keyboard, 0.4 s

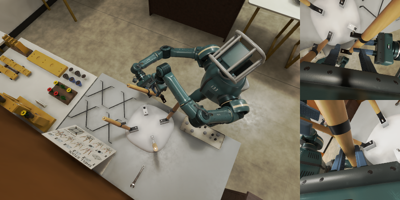R -39 1003 490, 55 34 -77, -77 55 -31, 25. L -20 906 458, -23 97 -8, -45 -3 89, 50. Base. Camera 2003, -5 91 40, 100 6 0

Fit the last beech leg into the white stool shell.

R> a52 f35 w25 k11 e6 j17 x25 L> d2 r7
